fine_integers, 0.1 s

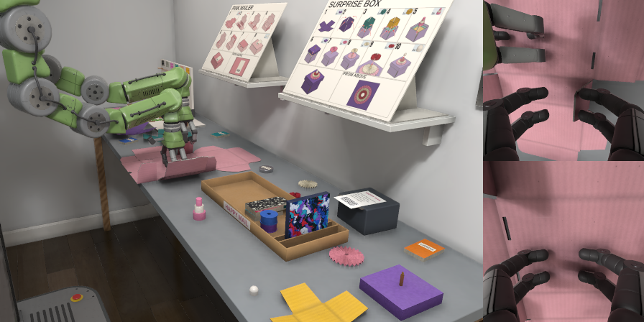R 514 -61 0, 1 0 -100, 3 100 0, 40, tips 18 -28 130, 18 29 130, -18 29 131, -18 -28 130. L 601 36 57, 0 -18 -98, 4 98 -18, 41, tips 19 28 131, 18 -29 131, -18 -29 130, -18 30 131. Base. Camera -2 -1422 533, 48 81 -33, 86 -50 1
51365,-6097,33,413,31274,56,4024,1817,-2750,13044,1842,2873,13012,-1842,2878,13055,-1842,-2848,13044,60083,3585,5728,-685,-31268,2877,4108,1854,2829,13083,1842,-2879,13068,-1842,-2854,13044,-1842,3007,13080,0,0,0

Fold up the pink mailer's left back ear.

51108,-6317,-2310,413,31448,-64,4693,1864,-2924,13406,1842,3298,13451,-1842,3377,13456,-1842,-2800,13292,60311,1517,2679,-668,-31205,2689,4454,1852,3153,13324,1842,-2924,13079,-1842,-2909,13078,-1842,3338,13176,2,3,1
